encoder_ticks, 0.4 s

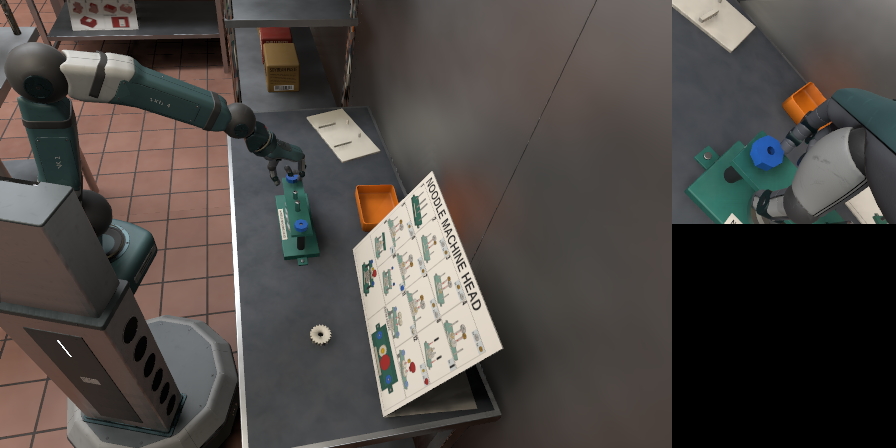R joints 62 0 120 22 0, 301 -412 109, 0 0 -100, 47 -88 0, 26, tips 15 19 124, 15 78 125, 6 44 74. Torso joints 505. Base. Camera -544 -612 883, 68 5 -73, 15 -99 7
2748,2053,3418,2300,2049,26,15,19,124,15,78,125,6,44,74,505,0,0,2048

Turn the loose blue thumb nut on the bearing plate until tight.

2758,2022,3454,2294,2051,23,15,19,124,15,70,125,7,44,74,505,0,0,2048
